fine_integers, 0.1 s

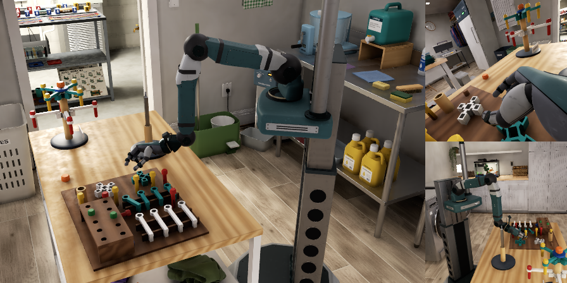R 620 200 88, 47 72 -51, 84 -54 1, 21, tips 15 21 124, 15 72 125, 6 44 75. Base. Camera 62 1657 978, 14 -88 -46, -99 -16 0
61958,20046,8801,-20864,-11562,-11987,2147,1513,2120,12395,1536,7164,12520,648,4369,7456,0,0,0

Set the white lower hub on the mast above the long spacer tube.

65901,23583,7437,-20346,-11515,-12202,2147,1528,2061,12387,1537,7183,12507,570,4397,7404,1,0,3
